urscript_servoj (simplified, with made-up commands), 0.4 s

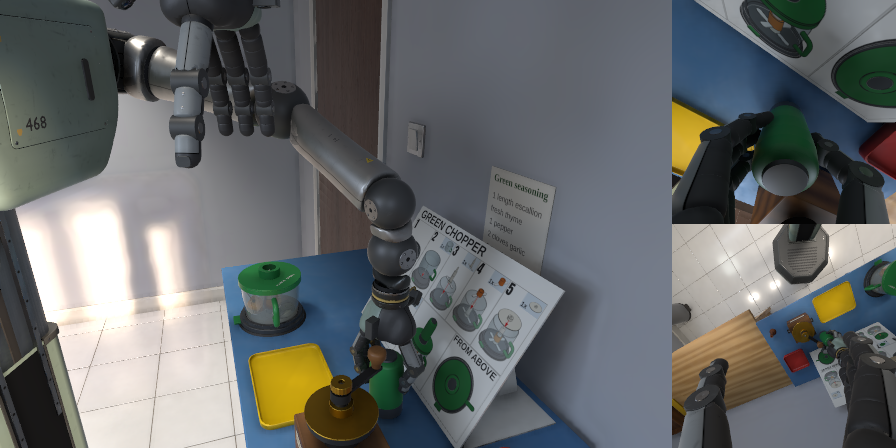R joints 154 34 -128 116 -72 46 72, 442 -203 1379, 0 0 -100, 0 100 0, 126, tips 0 -75 145, 23 74 147, 0 74 147, -23 74 147. L joints 78 -3 -113 45 -65 7 -76, 608 20 933, 0 0 -100, 79 -62 0, 49, tips 0 36 144, 23 -20 146, 0 -31 146, -23 -24 146. Torso joints 928. Base. Camera 584 -583 1436, -9 93 -35, 100 10 -1
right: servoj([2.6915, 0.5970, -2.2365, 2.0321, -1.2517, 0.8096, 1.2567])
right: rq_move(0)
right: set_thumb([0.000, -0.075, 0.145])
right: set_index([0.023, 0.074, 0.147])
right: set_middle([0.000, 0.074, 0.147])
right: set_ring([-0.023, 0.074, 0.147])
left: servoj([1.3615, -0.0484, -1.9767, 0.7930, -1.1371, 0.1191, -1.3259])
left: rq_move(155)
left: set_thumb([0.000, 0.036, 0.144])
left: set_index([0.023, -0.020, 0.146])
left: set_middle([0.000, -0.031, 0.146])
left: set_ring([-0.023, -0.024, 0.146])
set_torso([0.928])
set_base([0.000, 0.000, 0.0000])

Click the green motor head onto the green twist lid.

right: servoj([2.6918, 0.5978, -2.2354, 2.0348, -1.2511, 0.8089, 1.2593])
left: servoj([1.4502, 0.2210, -1.8869, 1.2819, -1.2058, -0.0149, -1.1594])
left: rq_move(185)
left: set_thumb([0.000, -0.005, 0.127])
left: set_index([0.023, 0.002, 0.138])
left: set_middle([0.000, -0.006, 0.139])
left: set_ring([-0.023, 0.000, 0.138])
set_base([0.000, 0.000, -0.0001])
